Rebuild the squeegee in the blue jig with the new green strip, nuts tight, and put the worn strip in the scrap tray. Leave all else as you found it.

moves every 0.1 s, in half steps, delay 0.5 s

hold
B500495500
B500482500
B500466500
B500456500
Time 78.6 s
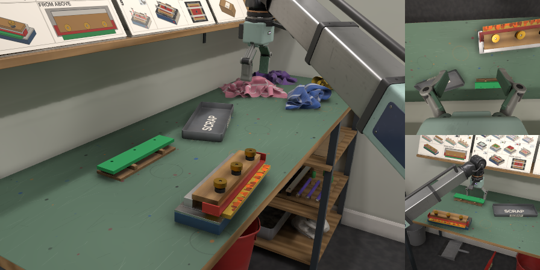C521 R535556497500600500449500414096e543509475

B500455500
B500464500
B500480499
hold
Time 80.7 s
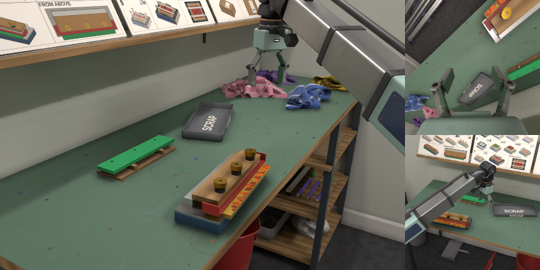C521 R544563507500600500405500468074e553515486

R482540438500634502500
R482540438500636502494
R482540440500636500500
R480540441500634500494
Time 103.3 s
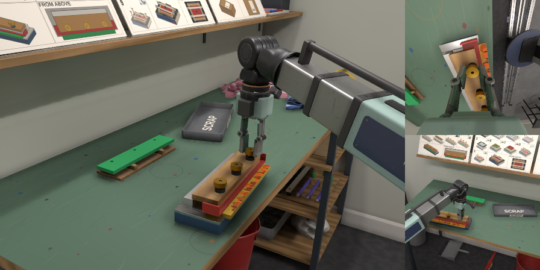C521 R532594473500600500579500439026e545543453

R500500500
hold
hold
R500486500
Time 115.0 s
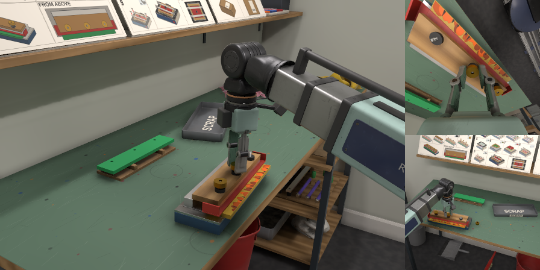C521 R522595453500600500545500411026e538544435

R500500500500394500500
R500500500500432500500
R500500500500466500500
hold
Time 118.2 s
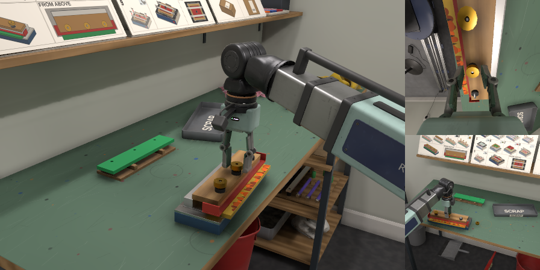C521 R522595453500600500412500547037e538544435

R500500500500368500500
R500500500500354502500
R500500500500350500500
R500500500500350500500
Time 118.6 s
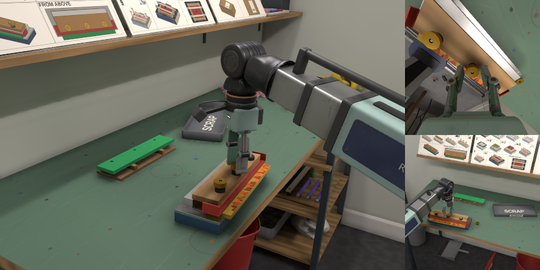C521 R522595453500600500468500595037e538544435

R500500500500350500500
R500500500500350500500
R500500500500350500500
R500500500500350500500
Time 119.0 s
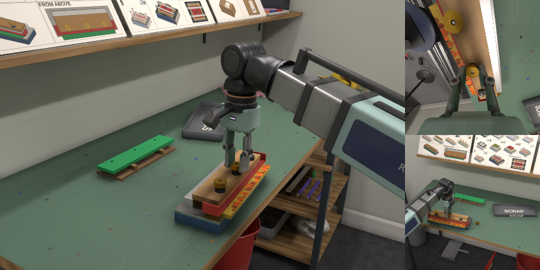C521 R522595453500600500418500557027e538544435

R500500500500350500500
R500500500500350500500
R500500500500350500500
R500500500500350500500
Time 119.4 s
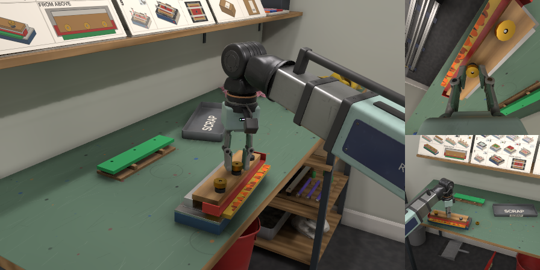C521 R522595453500600500401500483027e538544435

R500500500500348500500
R500500500500348500500
R500500500500350500500
R500500500500350500500
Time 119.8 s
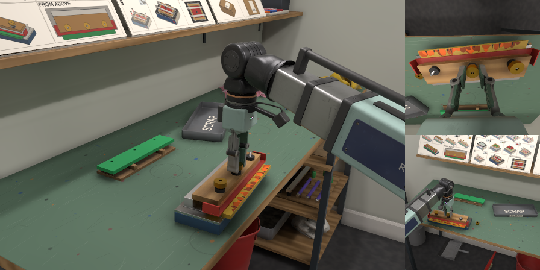C521 R522595453500600500461500408027e538544435

R500500500500350500500
R500500500500350500500
R500500500500350500500
R500500500500358500500
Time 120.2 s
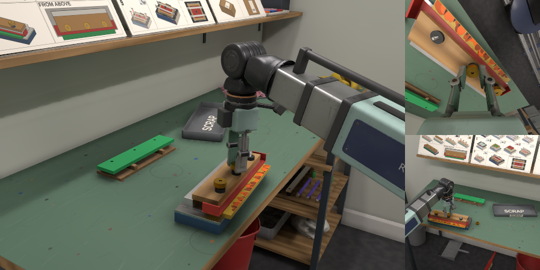C521 R522595453500600500538500407027e538544435

R500500500500398500500
hold
hold
hold
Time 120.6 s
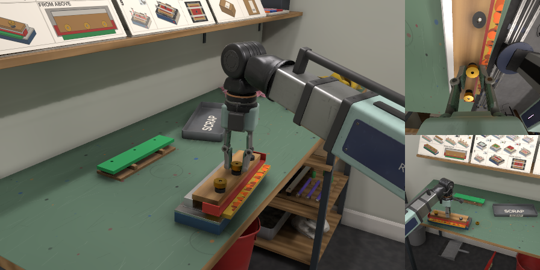C521 R522594453500600500598500482027e538544435

hold
hold
R500500500500548500510
R500500500500598500500
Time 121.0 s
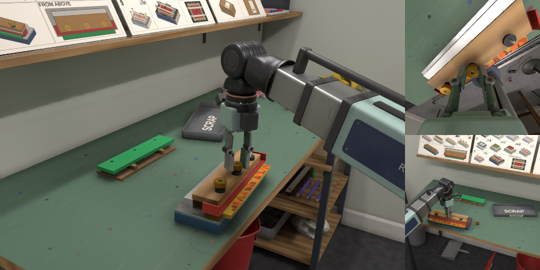C521 R522594453500600500590500543027e538544435

R500500500500636500500
R500500500500646500500
R500500500500650500500
R500500500500650500500
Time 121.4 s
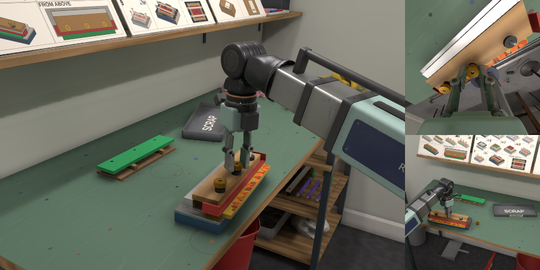C521 R522594453500600500589500546027e538544435

R500500500500650500500
R500500500500650500500
R500500500500650500500
R500500500500650500500
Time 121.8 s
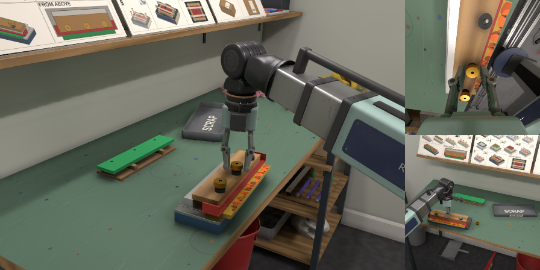C521 R522594453500600500596500471037e538544435

R500500500500650500500
R500500500500650500500
R500500500500650500500
R500500500500650500500
